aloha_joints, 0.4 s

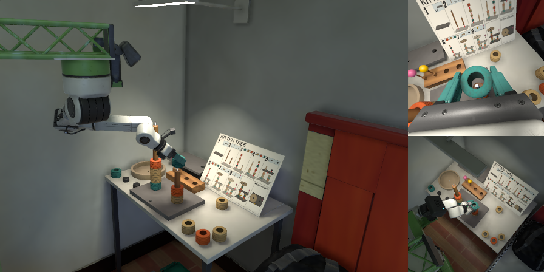R joints -109 71 106 120 -41 -41 147, 730 253 980, 76 8 -64, 11 -99 0, 60. Torso joints 517. Base. Camera 284 -1019 1541, 39 87 -31, 92 -40 4
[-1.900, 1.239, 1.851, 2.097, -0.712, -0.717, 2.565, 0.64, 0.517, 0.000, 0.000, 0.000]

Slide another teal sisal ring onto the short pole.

[-1.919, 1.203, 1.887, 2.063, -0.679, -0.686, 2.587, 0.55, 0.518, 0.000, 0.000, 0.000]
